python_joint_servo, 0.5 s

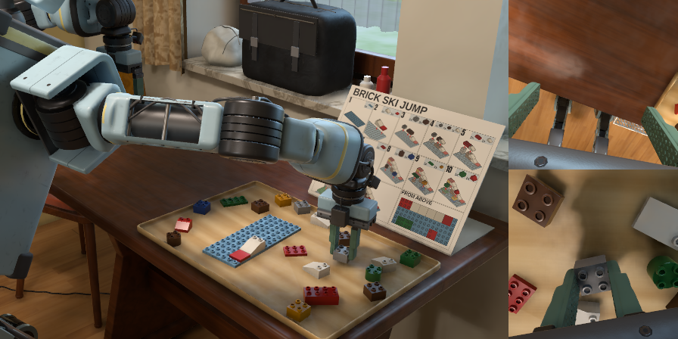R joints -40 103 43 80 100 -65 -7, 449 -604 35, 0 0 -100, 11 -99 0, 30. L joints 130 19 -85 106 102 -96 87, 431 31 245, 0 0 -100, 0 -100 0, 110. Torso joints 377. Base. Camera -591 -1144 711, 74 55 -39, 60 -80 2
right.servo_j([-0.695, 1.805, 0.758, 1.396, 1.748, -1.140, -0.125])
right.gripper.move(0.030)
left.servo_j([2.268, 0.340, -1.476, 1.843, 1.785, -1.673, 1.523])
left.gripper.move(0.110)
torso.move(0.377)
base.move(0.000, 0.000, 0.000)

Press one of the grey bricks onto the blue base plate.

right.servo_j([-0.707, 1.972, 0.801, 1.624, 1.693, -1.128, 0.409])
right.gripper.move(0.000)
left.servo_j([2.263, 0.339, -1.475, 1.843, 1.781, -1.673, 1.524])
torso.move(0.378)
